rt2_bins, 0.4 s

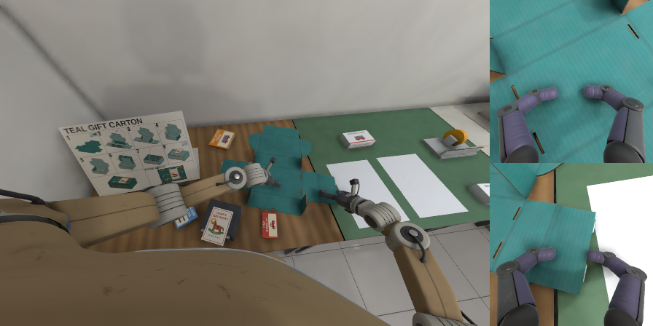R 471 -270 6, 64 27 -72, 27 -96 -13, 44, tips 0 -31 130, 0 30 130. L 475 -1 2, 51 -25 -83, -41 -91 2, 37, tips 0 26 128, 0 -27 127. Base. Head 14 55. Camera 83 16 657, 56 14 -82, 24 -97 0

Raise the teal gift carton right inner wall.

0 128 134 127 128 128 127 187 128 128 128 128 128 128 128 128 128 128 127 128 211 128 128 128 128 130 128 128 128 128 128 128
